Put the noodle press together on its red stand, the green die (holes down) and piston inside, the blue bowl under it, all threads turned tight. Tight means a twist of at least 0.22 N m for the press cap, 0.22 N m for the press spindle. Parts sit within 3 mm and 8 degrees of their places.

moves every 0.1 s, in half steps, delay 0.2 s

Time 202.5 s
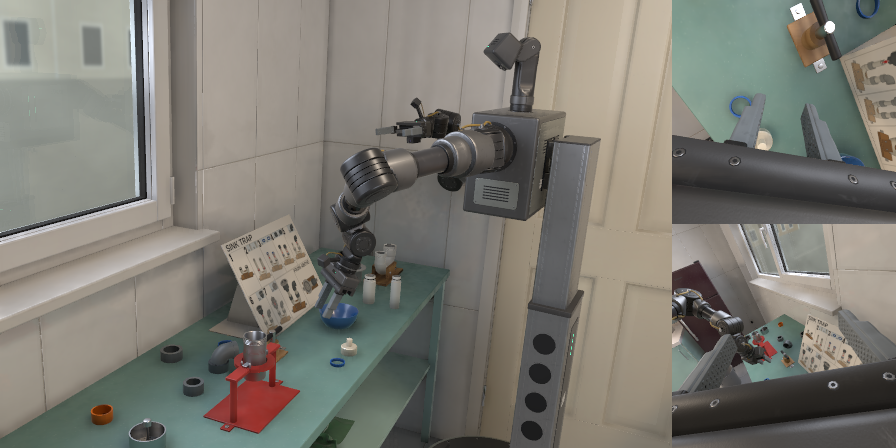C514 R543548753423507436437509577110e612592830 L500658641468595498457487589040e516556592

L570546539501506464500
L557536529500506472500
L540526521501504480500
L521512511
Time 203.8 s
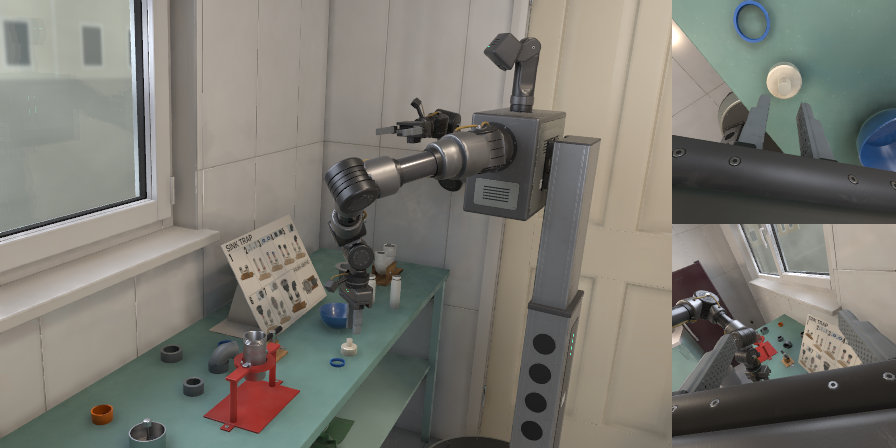C514 R543548753423507436437509577110e612592830 L517674650500600500461499592030e510564603

L498528500
L500518500
hold
hold
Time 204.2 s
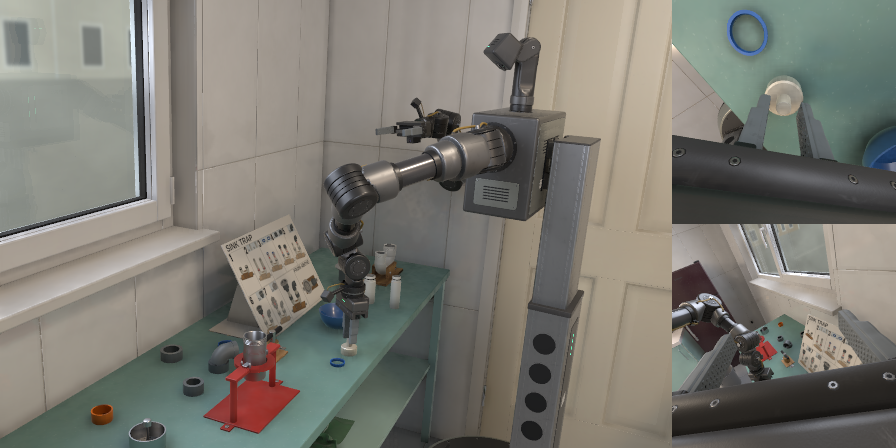C514 R543548753423507436437509577110e612592830 L516680650500600500461500592030e509567606

L502500500500500500470
hold
hold
hold
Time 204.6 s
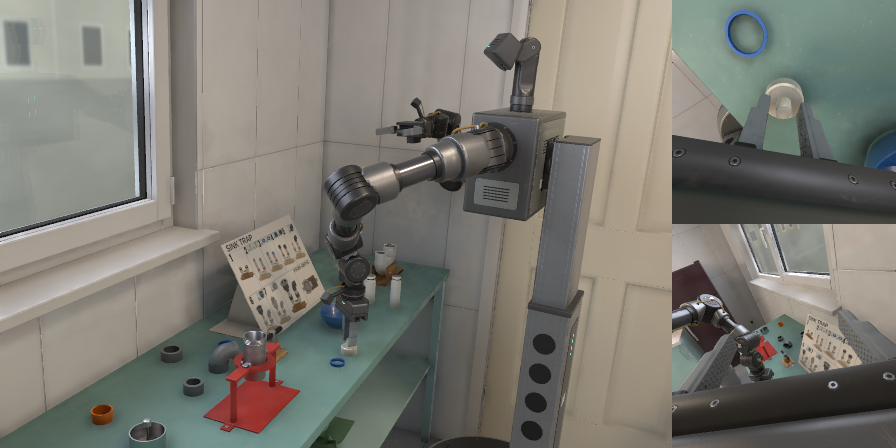C514 R543548753423507436437509577110e612592830 L516680650500600500461500592015e510567605

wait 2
L500484500
L496466498500498500500
L478446481500496500500
L460436465500492500500
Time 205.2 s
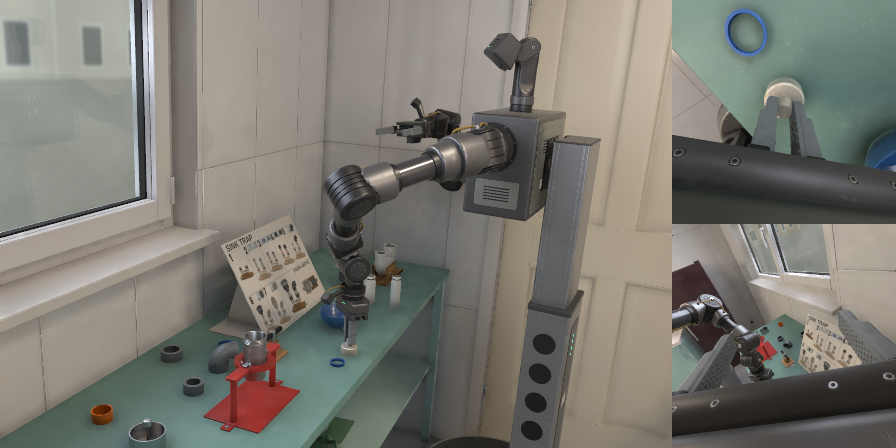C514 R543548753423507436437509577110e612592830 L516679650500600500461500592014e510566604

L441434444500488500500e526446441
L434438433500484500500e530448441
L429444424500484500500
L431448423500484500500
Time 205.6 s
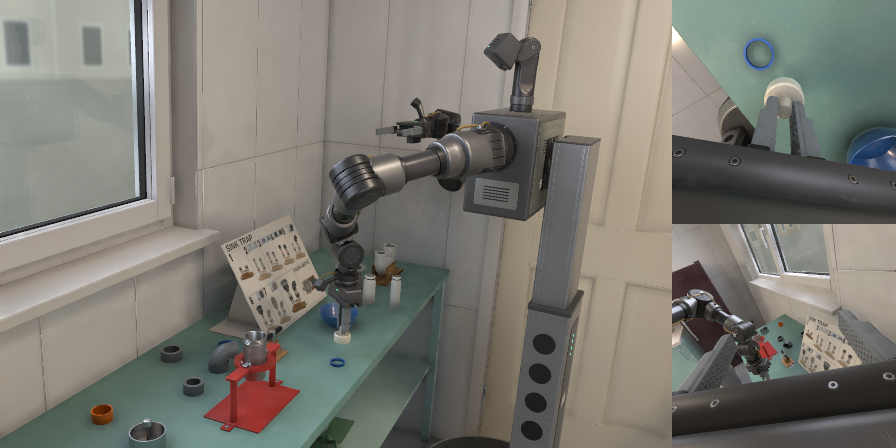C514 R543548753423507436437509577110e612592830 L507666642500600500455500589014e514556594

L431450421500486500500
L432450419500484500500
L432452417500484500500
L434452415500484500500
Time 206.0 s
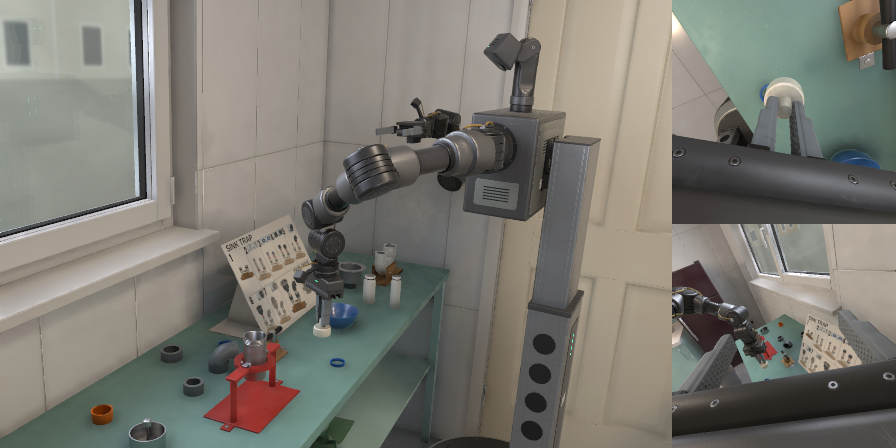C514 R543548753423507436437509577110e612592830 L494656626500600500446500584014e522550584

L436452415500486500500
L438452414498486502500
L438450414498484502500
L442450414498484500500e498482504
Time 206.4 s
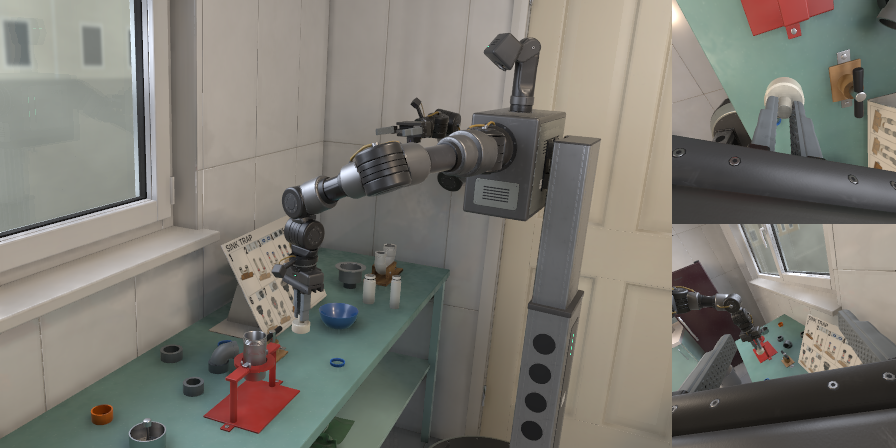C514 R543548753423507436437509577110e612592830 L481646609500600501437499578014e526548579

L446448417500486500500
L453452424498488500500
L464460437498490500500
L473470456498492502500
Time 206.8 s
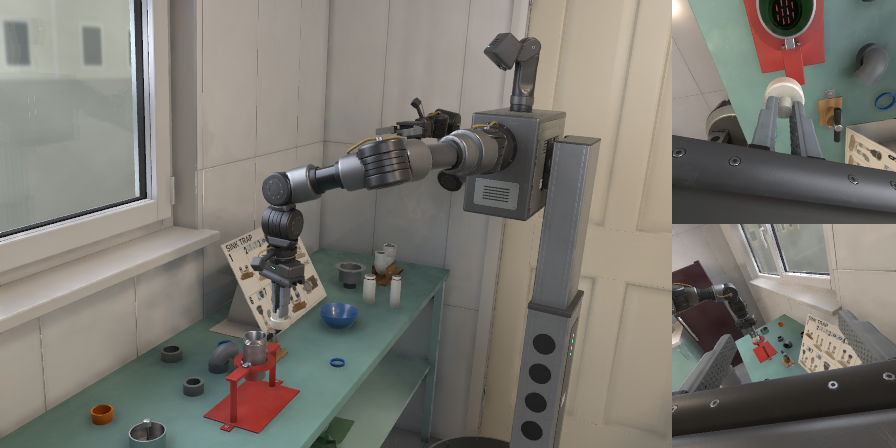C514 R543548753423507436437509577110e612592830 L469635590500600501429499570014e525545580

L487484478
hold
hold
hold
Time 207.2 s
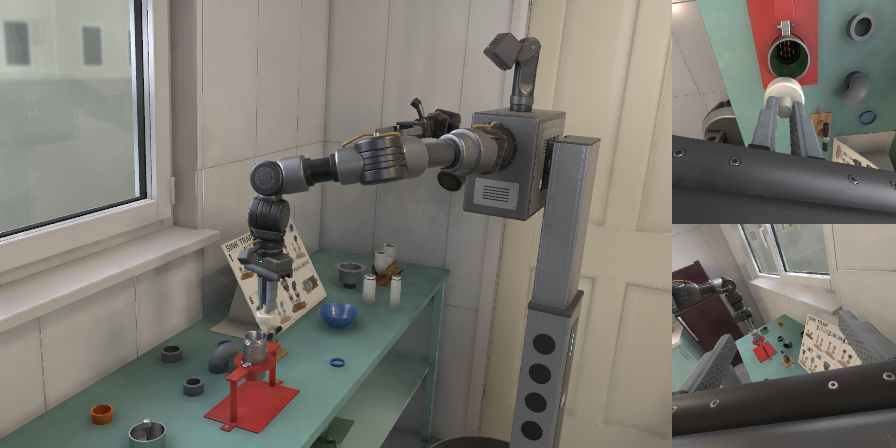C514 R543548753423507436437509577110e612592830 L465631585500600501427499568014e523544582

L486504484
L472510470500500498500
L468518466
L475524477
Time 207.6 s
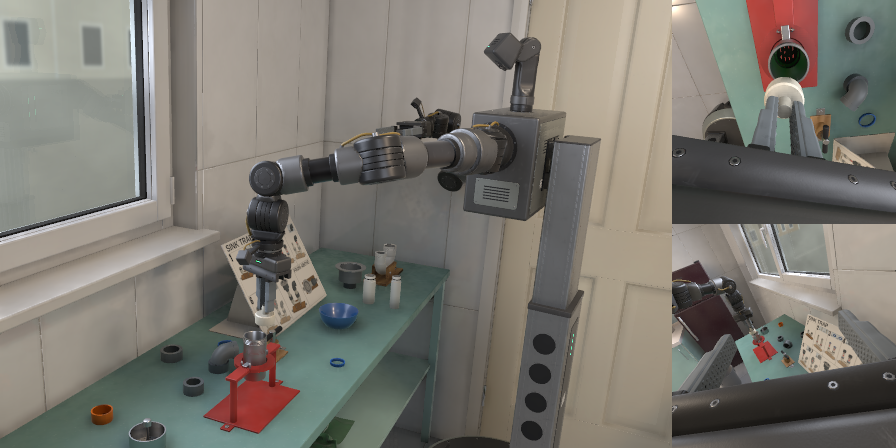C514 R543548753423507436437509577110e612592830 L463632582500600501427500568014e520544585

L488524486
L497522494
L502520498
L502522500
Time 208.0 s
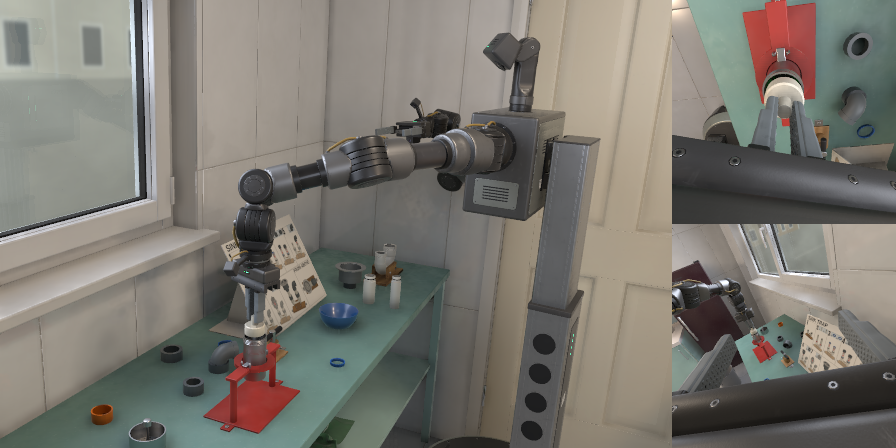C514 R542548753423507436437509577110e612592830 L459637578501600500427500568014e516547590

L500528500
L500536500
L500540500
L500540502
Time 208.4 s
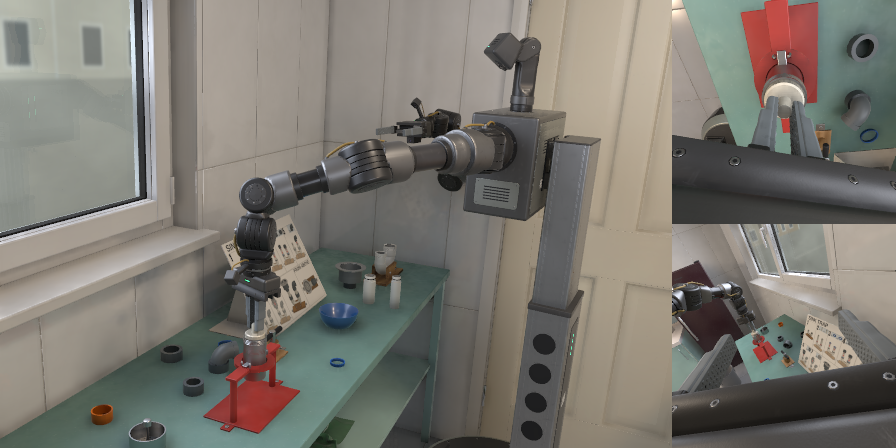C514 R543548753423507436437509577110e612592830 L460643578501600500427500568014e515550591

L500538500
L500534500
L500522500
hold
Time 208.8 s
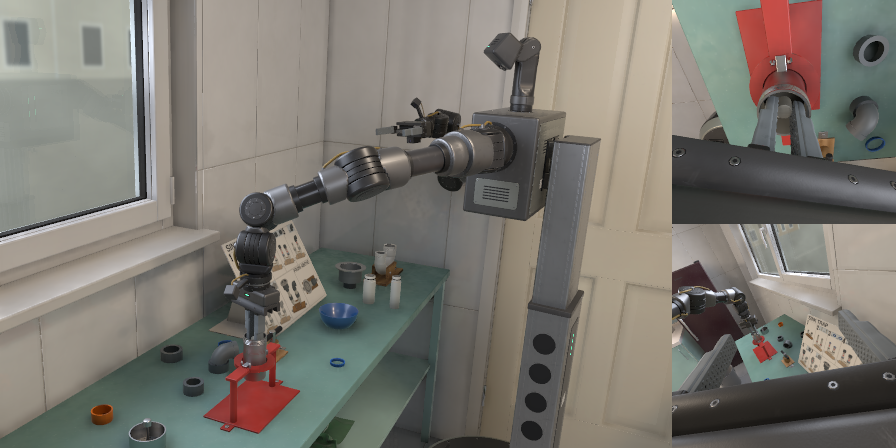C514 R543548753423507436437509577110e612592830 L460651578501600500427500568014e514555594

hold
hold
hold
L500500500500500500510
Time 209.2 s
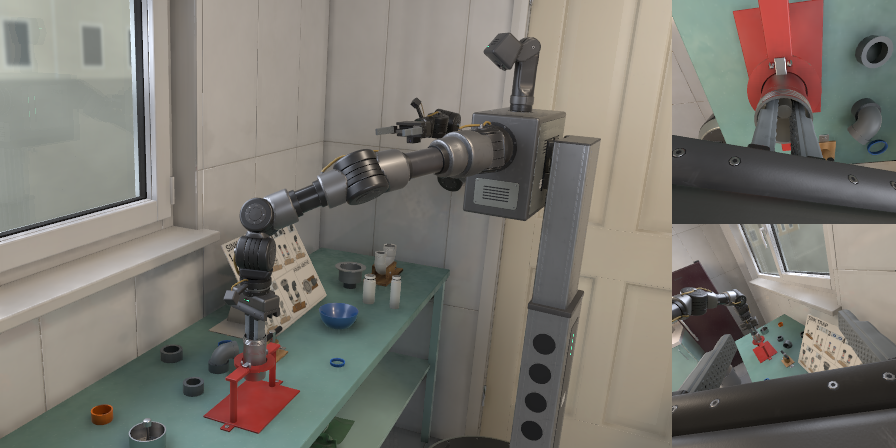C514 R543548753423507436437509577110e612592830 L460652578500600500427500568014e514556594

L500500500500500500504
hold
hold
hold
hold
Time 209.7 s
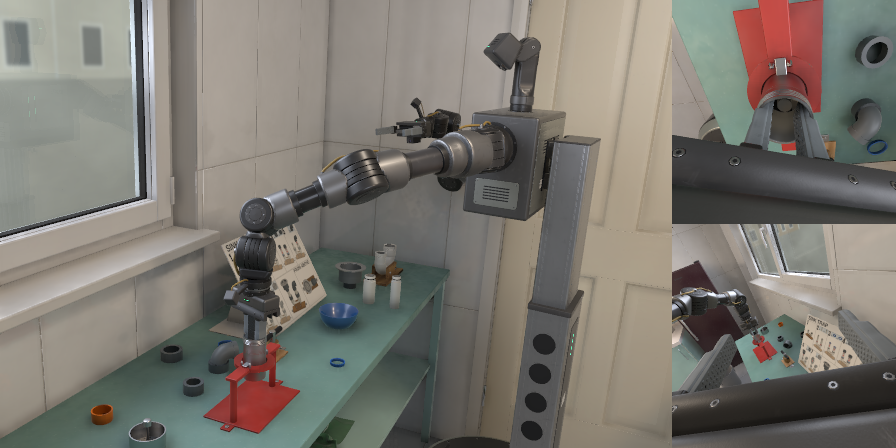C514 R543548753423507436437509577110e612592830 L460652578500600500427500568018e514556594

L500494500
L500466500
L501438508
L503436541498508502500
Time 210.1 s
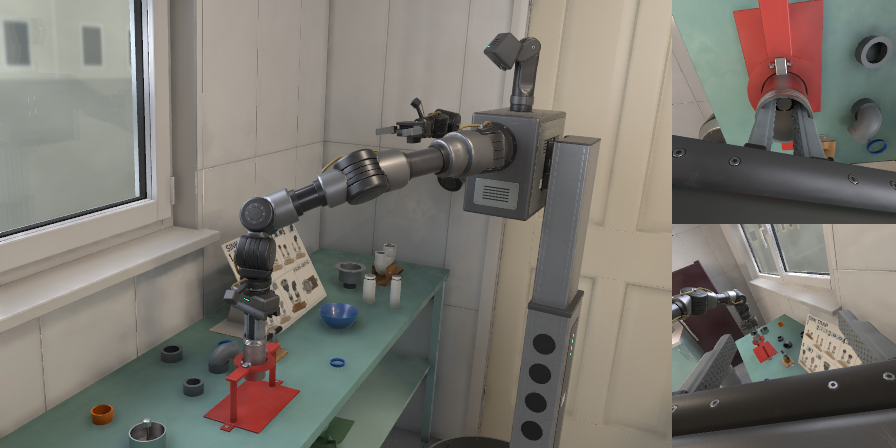C514 R542548753423507436437509577110e612592830 L460650578500600500427500568018e514554593

L506454577496516503500
L506472608493524507500e513468479
Re500500500 L505484620493526507540
L508492624495526507540
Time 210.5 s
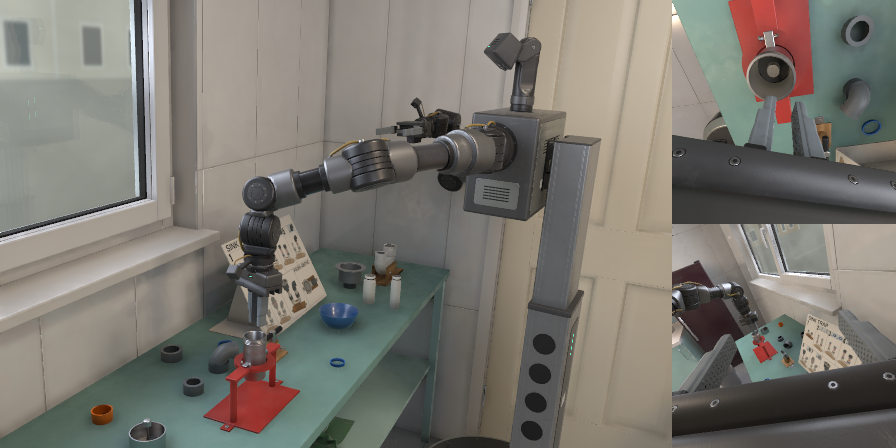C514 R543548753423507436437509577110e612592829 L460640591497600498433500574018e518547588

Re496500503 L511496622495526507540e486494518
L511492622495526507540
L511492620495526507536
L513494621497524508500
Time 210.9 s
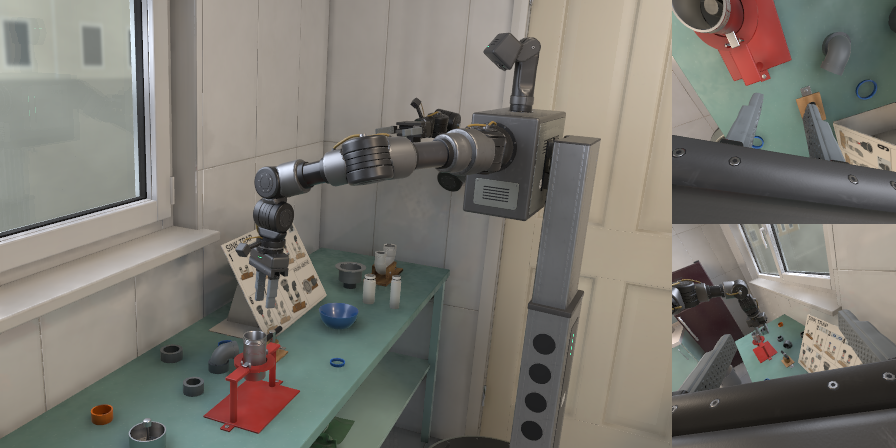C514 R543548753423507436437509577110e612592830 L462638615491599494448500585058e516545591

L513494623497526508500
L513494623497526508500
L513494623497526508500e466492564
L515494623499526510500e462490576
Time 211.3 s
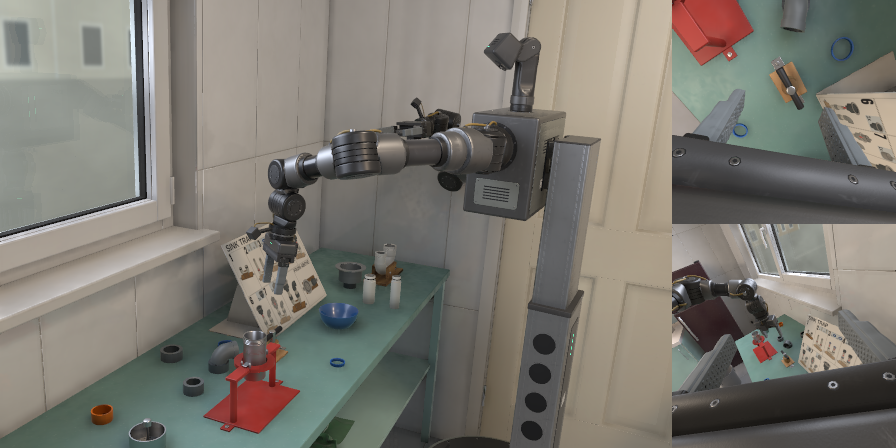C514 R543548753423507436437509577110e612592830 L464637642484598493465500594080e509544600

L514494625499526510500
L515494623499524510500
L513494623499524508500
L513494623499526510500
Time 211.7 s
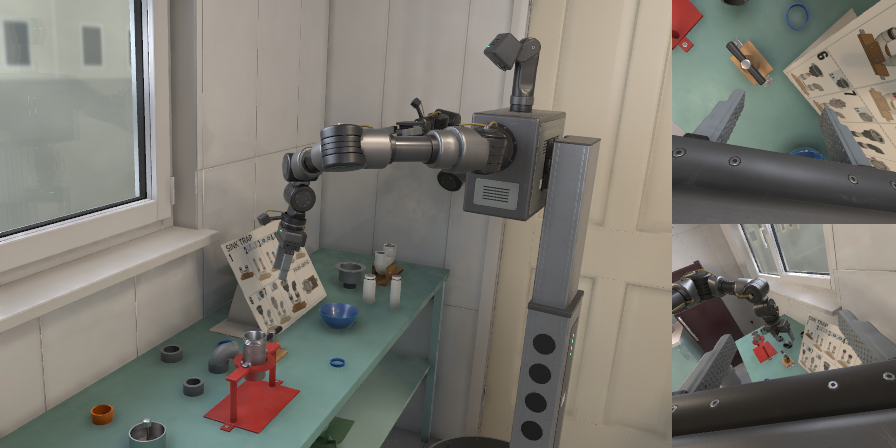C514 R543548753423507436437509577110e612592830 L467636667476597496482500598080e502543616

L515496623499526510500
L517496623501526510500
L517494623501526508500e488498597
L515492623501526510500e493492600
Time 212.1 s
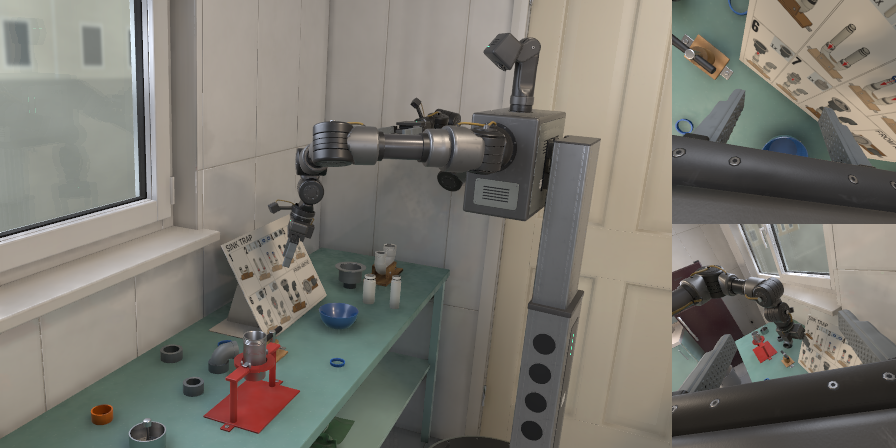C514 R543548753423507436437509577110e612592830 L470635691469595500500500600080e498544635

L514492625501526510500
L516494625501524510500
L518494625503524508500
L518494625503526510500
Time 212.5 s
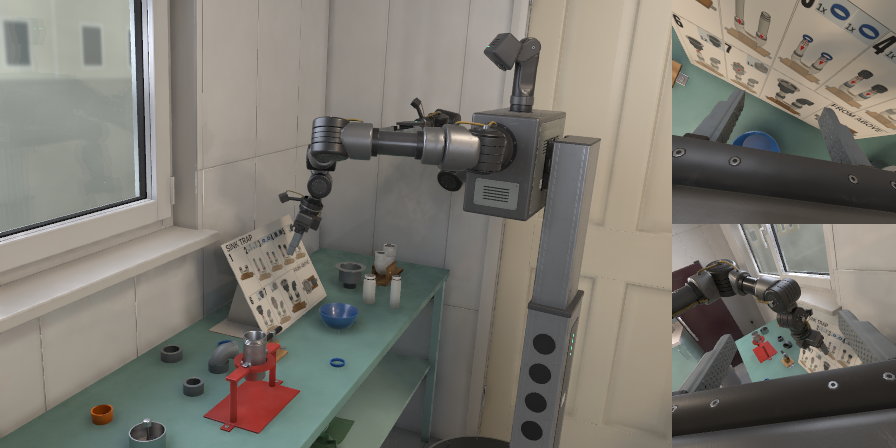C514 R543548753423507436437509577110e612592830 L473634716464593506517501599080e497543655

L517494623503526510500
L519494623505526511500
L519494623505526509500e525502586
L520494626505526509500e531500589
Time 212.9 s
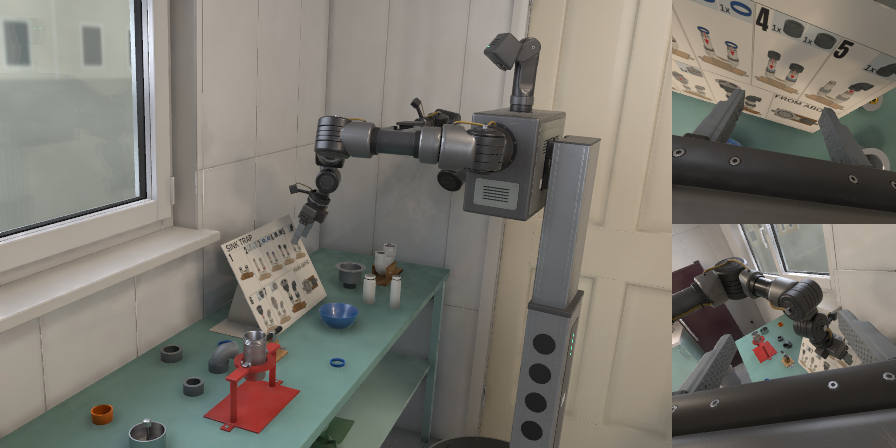C514 R543548753423507436437509577110e612592830 L476633741460590515534500594080e500544673

L518492625505526509500
L521494624505526509500
L523494624505526509500
L523494620507524509500
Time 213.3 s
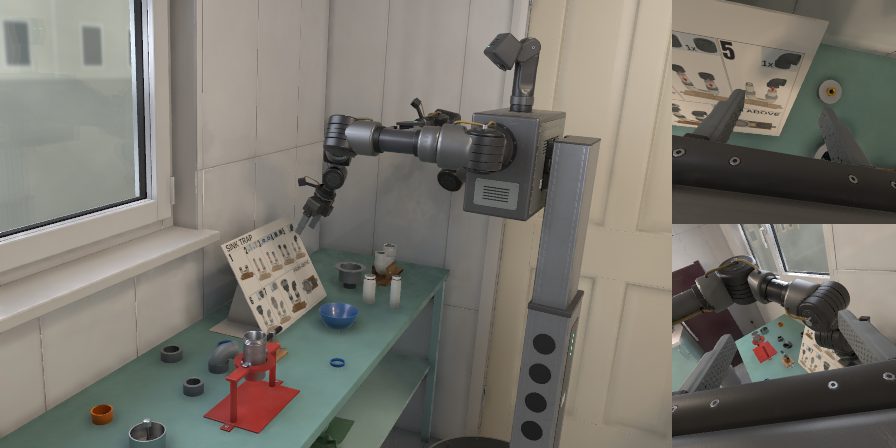C514 R543548753423507436437509577110e612592830 L480632763458588523549500587080e507545691

L522494610507522509500
L517494587505518507500
L513496560503514504500
L506498531504508502500
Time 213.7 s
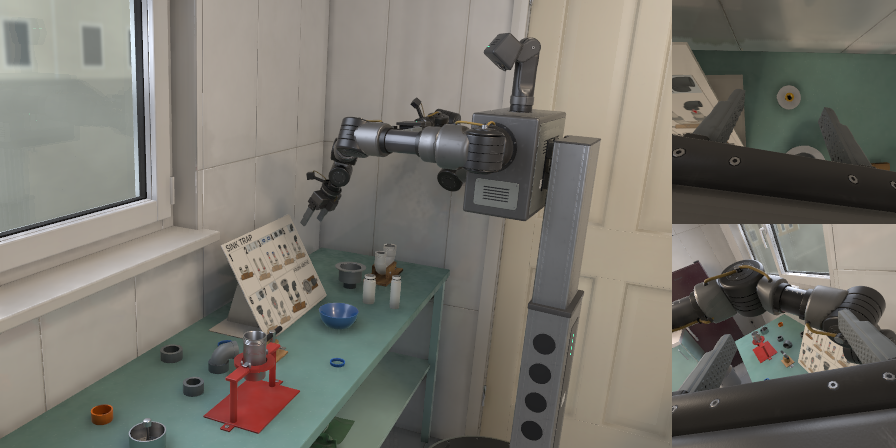C514 R543548753423507436437509577110e612592830 L484631785458585532561500579080e516548705

hold
hold
hold
hold
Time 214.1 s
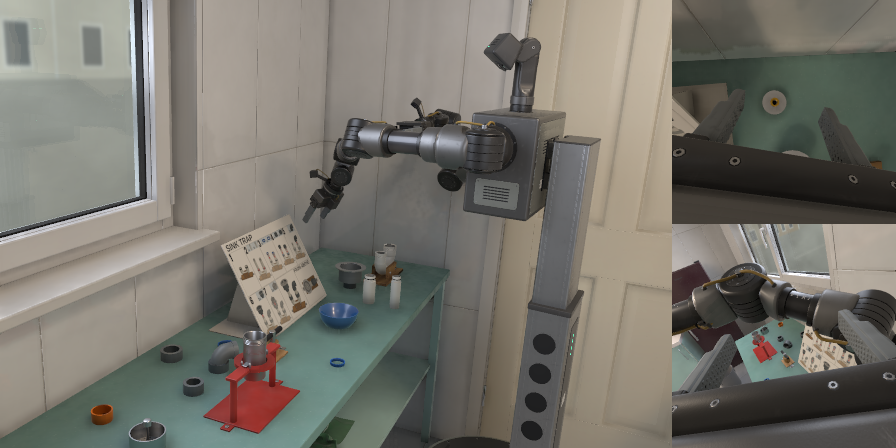C514 R543548753423507436437509577110e612592830 L485631789458584535564500577080e518549707

R502502500 L500502500
R500510500e502510500 L500510500e502506502
R500522500e500524500 L500522500e502520502
R500536500e500536500 L500536500e502534502
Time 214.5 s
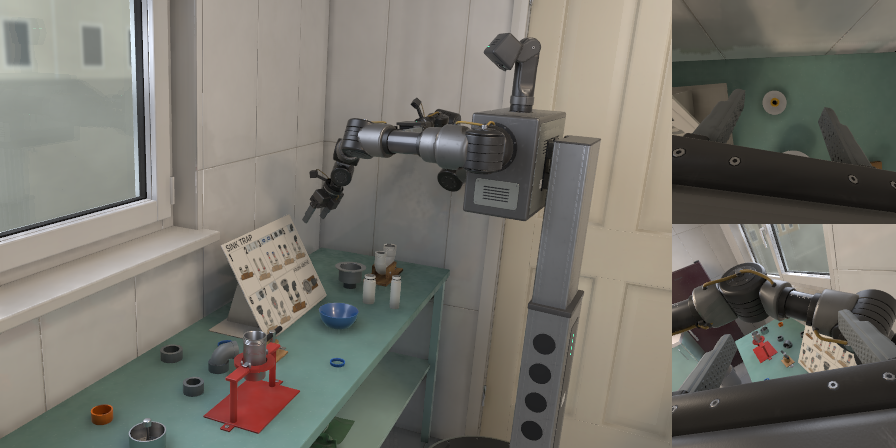C514 R543549753423507436437509577110e612592830 L485632789458584535564500577080e518549707

R500548500e502548498 L500546500e502546502
R500556500e506558497 L500556500e502552502
R500556500e504558497 L500556500e502554502
R500548500e500550498 L500550500e502550500
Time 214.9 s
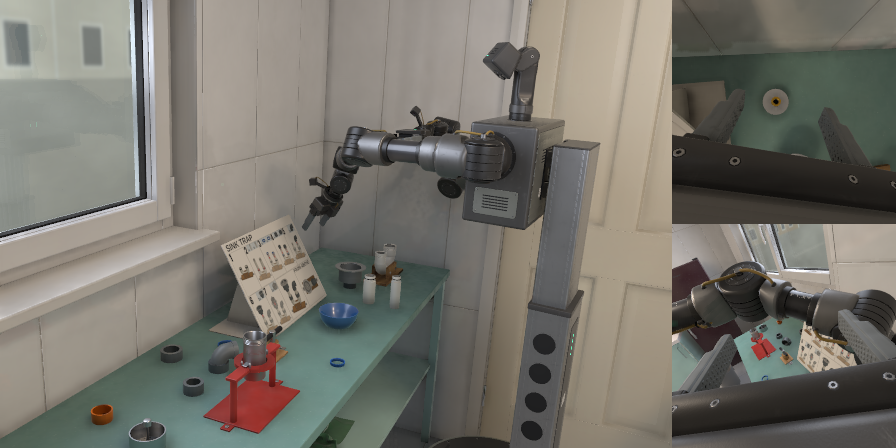C514 R543559753423507436437509577110e613601829 L485642789458584535564500577080e518557708

R500544498e500544500 L500542500e500546500
R500544498e502544500 L500544500e500544500
R500544498e500544500 L500544500e500544500
R500544500e500544500 L500544500e500544500
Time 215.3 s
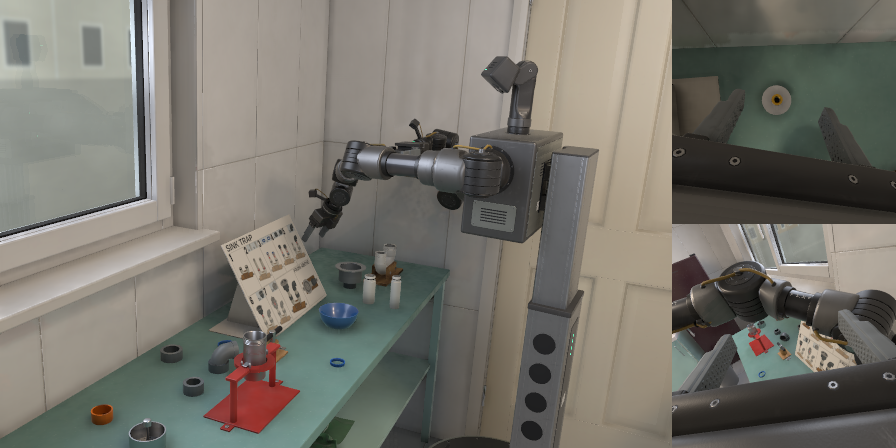C514 R543568753423507436437509577110e613611829 L485651789458584535564500577080e518567708

R500542500e498542502 L500540500e500542500
R500544500e500544500 L500544498e500546500
R500542500e500542500 L500542498e500544500
R500540500e500542500 L500542500e500542500
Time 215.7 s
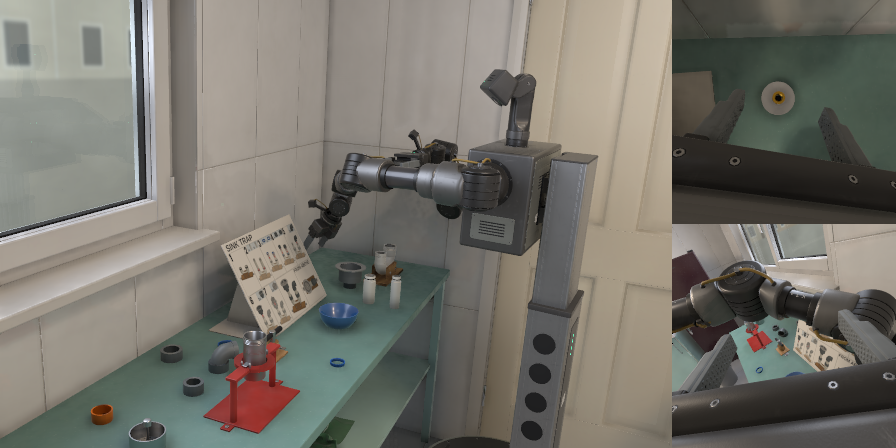C514 R543577753423507436437509577110e613620829 L485660789458584535564500577080e518576708

R500540500e498540502 L500538500e500540500
R500546500e500546500 L502544500e500546500
R500546500e500544500 L500544500e500546500
R500544500e500544500 L500544500e502544502
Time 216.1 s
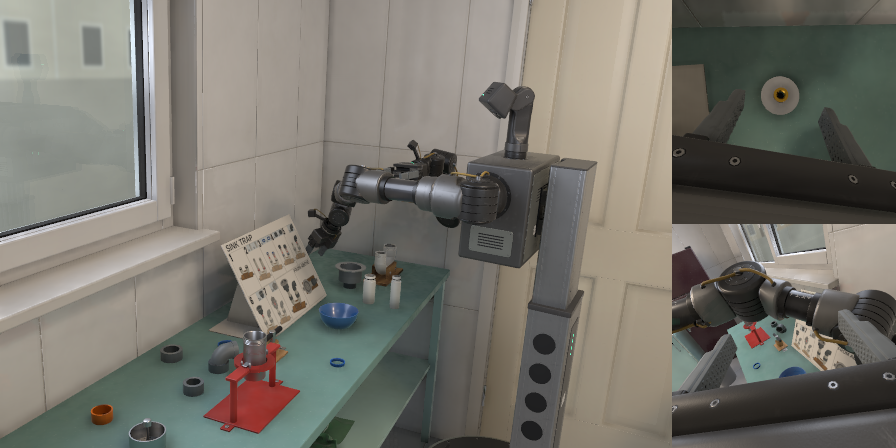C514 R543586753423507436437509577110e613629829 L485668789458584535564500577080e518584708

R500536498e496534503 L500536500e500538500
R502526498e491524505 L500526500e498530500
L500512500
R500502500
